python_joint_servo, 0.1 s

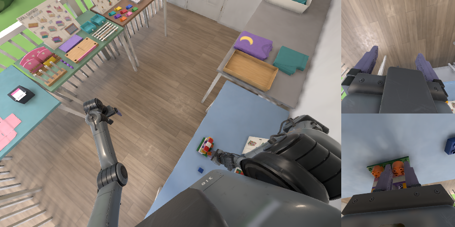R joints -14 60 -89 107 33 -36 48, 29 -280 810, 23 7 -97, -32 95 0, 30. L joints 32 -3 -4 61 -3 -93 8, 607 188 979, 0 0 -100, 0 -100 0, 94. Torso joints 706. Base. Camera 205 -28 1731, 27 -17 -95, -53 -85 0
right.servo_j([-0.237, 1.055, -1.553, 1.864, 0.574, -0.637, 0.836])
right.gripper.move(0.030)
left.servo_j([0.561, -0.052, -0.077, 1.065, -0.054, -1.628, 0.147])
left.gripper.move(0.094)
torso.move(0.706)
base.move(0.000, 0.000, 0.000)

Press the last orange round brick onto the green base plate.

right.servo_j([-0.221, 1.043, -1.539, 1.854, 0.539, -0.646, 0.852])
right.gripper.move(0.000)
